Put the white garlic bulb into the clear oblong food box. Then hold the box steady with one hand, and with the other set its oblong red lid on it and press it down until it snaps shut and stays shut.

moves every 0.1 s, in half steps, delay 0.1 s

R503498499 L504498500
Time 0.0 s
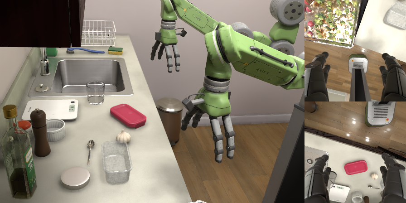C529 R521612543500600500547500412126t518426647i518574647m482574647r482426647e594577538 L542612406500600500453500588126t518574647i518426647m482426647r482574647e615567428

R498498487500494500500t500506500i500494500m500494500r500506500 L496500507494500503500
R489498471502482501500t500512500i500489500m500489500r500511500 L482500520482502508500
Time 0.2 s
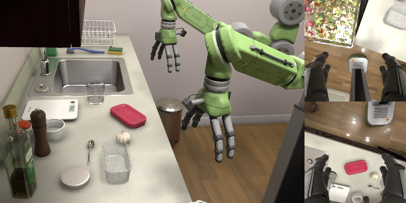C529 R521612542500600500549500413126t518427647i518572647m482572647r482428647e593577537 L542612407500600498453501588126t518574647i518426647m482426647r482574647e615568428

R474496451503468499500t500511500i500489500m500489500r500511500 L465502535468506517500
R463496434503458499500t500509499i500490499m500490499r500511499 L450504550456508526500
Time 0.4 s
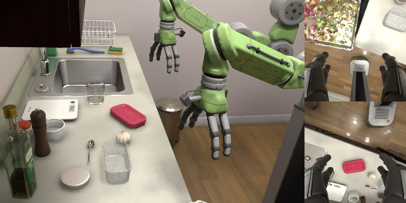C529 R519612537501600501558501418111t518437647i518564647m482564647r482436647e591576535 L538612410494599488454508588126t518574647i518426647m482426647r482574647e615571433

R455494420503450499500t500506500i500489500m500489500r500511500 L440508558453508536500
R453496412504446502500t500505500i500489500m500489500r500511500 L437508561455510544500
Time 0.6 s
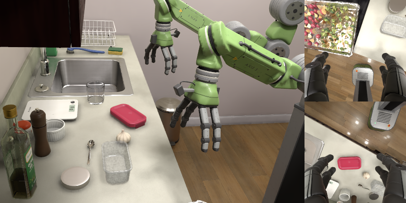C529 R514612530501600502571501430101t518441647i518558647m482558647r482443647e586574532 L531613415483594472455518588126t518574647i518426647m482426647r482574647e616578441

R451494407503444504500t500506500i500488500m500488500r500512500 L438508559460512551500
R451494407500444504500t500507500i500489500m500489500r500511500 L441508557466516557500
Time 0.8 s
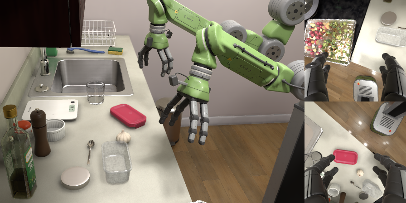C529 R508612520500600504584502445091t518444647i518551647m482551647r482449647e581573527 L524614421466585460455523586126t518574647i518426647m482426647r482574647e619586447

R451492407500444504500t500508500i500489500m500489500r500511500 L442508555475520562500
R453494408499444506500t500508500i500495500m500495500r500505500 L443508553481522563500
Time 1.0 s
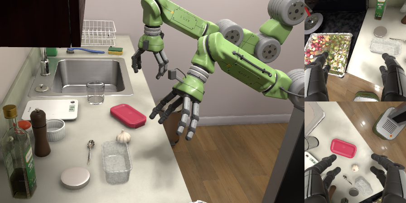C529 R502611511499600504593502463079t518449647i518544647m482544647r482456647e576571523 L517614427447571455456522587126t518574647i518426647m482426647r482574647e624595451

R452494409498444508500t500508500i500495500m500495500r500505500 L443510549488526562500
R450496408497444510500t500509500 L443510549496530562500
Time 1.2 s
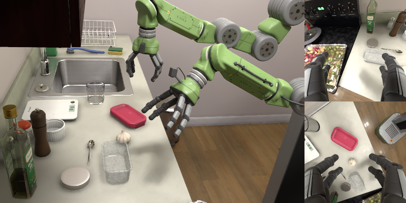C529 R497611501497600503598504482072t518454647i518542647m482542647r482458647e571569518 L510615432429556457459518590126t518574647i518426647m482426647r482574647e628602452

R452494414497448510500t500501500i500492499m500492499r500508499 L447508546501532560500
R458494419497454510500t500513499i500477496m500477496r500523496e467468461 L452508542504532555500e519532495
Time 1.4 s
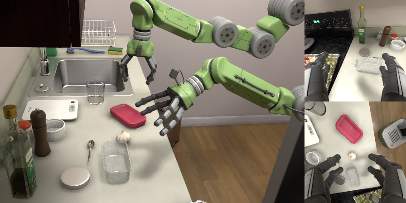C529 R493611494495600502600506497066t518458647i518540647m482540647r482460647e569568516 L505615436418544463465512593126t518574647i518426647m482426647r482574647e631605452

R465494435496462507500t500502500i500497500m500497500r500502500 L461508533505528544500e513526489
R474496451496472507500i500506501m500506501r500493501 L473506524505524532500
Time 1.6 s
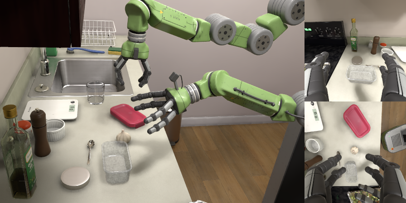C529 R488610486492600500599508513050t518463647i518528645m482528645r482472645e566565512 L499615441408529473473505596126t518574647i518426647m482426647r482574647e633609452

R488498473497482505500 L486504513505516521500
R497494489
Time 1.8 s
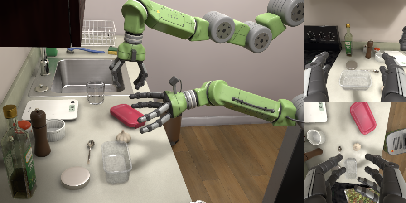C529 R485610482491600498597509521057t518461647i518535647m482535647r482465647e563563509 L497616443404520480480501598126t518574647i518426647m482426647r482574647e634611451

R503498499i500503500m500503500 L502500501
L503498499499500502500
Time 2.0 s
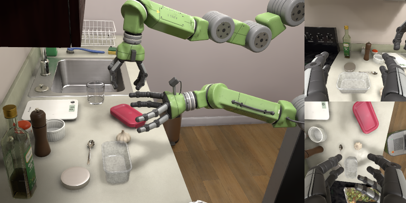C529 R485610481490600498597510523062t518460647i518538647m482538647r482461647e563562509 L496616444403518482482500598126t518574647i518426647m482426647r482574647e634612450

hold
hold
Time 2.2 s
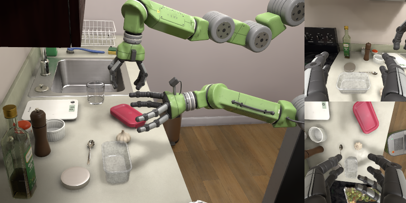C529 R485610481490599497597510523063t518460647i518539647m482539647r482461647e563562509 L496616444403517482482500598126t518574647i518426647m482426647r482574647e634612450

hold
hold
hold
